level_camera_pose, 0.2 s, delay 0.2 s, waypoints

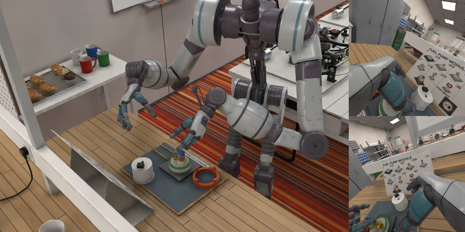R -215 985 1414, 46 64 -61, -80 0 -60, 103, tips 21 -4 153, 30 120 154, 6 119 154. L -70 1020 1286, -82 56 -13, -16 0 99, 56, tips 21 -6 153, 21 -110 155, 8 -54 93. Camera 1175, -4 57 82, 100 7 0
R446746604546564439420500440103t500500500i500500500m500500500 L483755572418556487484500599056t500500500i500500500m500500500

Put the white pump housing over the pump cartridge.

R446746604546564439420499440103t500500499 L481752571419556481477500597056
